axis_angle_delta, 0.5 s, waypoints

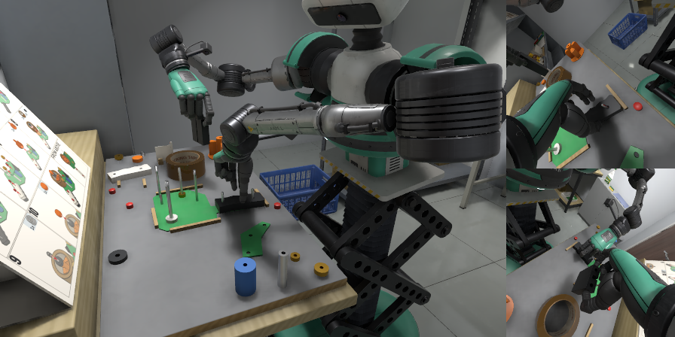R 423 -153 179, -1 0 -100, -27 96 0, 32, tips 15 14 111, 16 78 109, 6 45 63, -10 41 57, -22 41 52. L 373 8 61, 1 0 -100, 14 99 0, 43, tips 15 -18 124, 24 -76 125, 7 -76 126, -10 -40 66, -22 -39 60. Base. Camera 587 643 440, -33 -84 -43, -93 36 -1

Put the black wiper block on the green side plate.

right position: 9.9 5.3 -0.2; rotation: 0.00 -0.02 -1.00 13.2; gripper: 1.7; thumb: 0.1 1.0 -0.1; index: 0.1 -0.8 -0.2; middle: 0.0 0.0 0.0; ring: -0.1 0.1 -0.1; little: 0.0 0.0 0.0
left position: 0.0 0.0 0.0; rotation: -0.86 0.30 -0.41 0.7; gripper: 4.4; thumb: 0.0 0.0 0.0; index: 0.0 0.0 0.0; middle: 0.0 0.0 0.0; ring: 0.0 0.0 0.0; little: 0.0 0.0 0.0
base: 0.0 0.1 0.0
